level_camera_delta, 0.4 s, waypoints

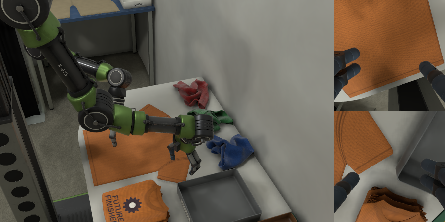R 65 1035 904, 0 100 -1, 75 -1 -66, 81, tips 0 -50 146, 12 49 147, -12 49 147. L -187 1010 1032, 0 100 0, -22 0 -97, 78, tips 0 49 146, 12 -47 147, -12 -47 147. Base. Camera 1152, 0 65 76, 100 0 0

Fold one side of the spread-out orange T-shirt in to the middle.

R493482522500537500484t500509500i500491500m500491500 L455493439499464500486t500493500i500508500m500508500 B500500500
